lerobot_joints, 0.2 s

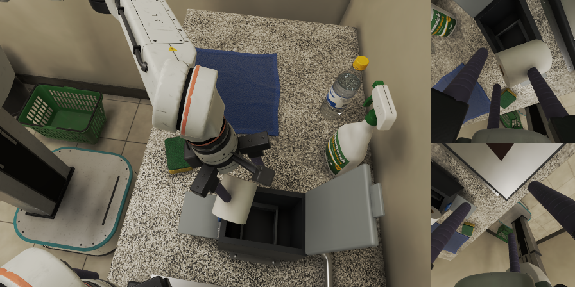R joints 157 15 -4 93 145 74 156, 609 -368 200, 0 0 -100, 0 -100 0, 116. L joints 98 -3 96 55 -71 -105 72, 755 -129 164, 36 -2 -93, -31 -95 -10, 77. Torso joints 761. Camera 733 -330 677, -6 46 -88, 99 15 1
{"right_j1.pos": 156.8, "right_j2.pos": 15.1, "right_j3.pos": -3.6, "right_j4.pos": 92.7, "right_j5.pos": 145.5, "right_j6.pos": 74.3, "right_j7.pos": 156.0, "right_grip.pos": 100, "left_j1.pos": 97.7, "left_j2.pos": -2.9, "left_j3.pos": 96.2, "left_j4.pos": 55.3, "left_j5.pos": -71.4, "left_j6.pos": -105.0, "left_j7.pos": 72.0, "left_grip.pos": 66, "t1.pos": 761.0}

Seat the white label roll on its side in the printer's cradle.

{"right_j1.pos": 156.8, "right_j2.pos": 15.1, "right_j3.pos": -3.6, "right_j4.pos": 92.7, "right_j5.pos": 145.5, "right_j6.pos": 74.3, "right_j7.pos": 156.0, "right_grip.pos": 100, "left_j1.pos": 95.6, "left_j2.pos": -4.0, "left_j3.pos": 98.9, "left_j4.pos": 46.7, "left_j5.pos": -69.5, "left_j6.pos": -99.5, "left_j7.pos": 69.0, "left_grip.pos": 54, "t1.pos": 761.0}
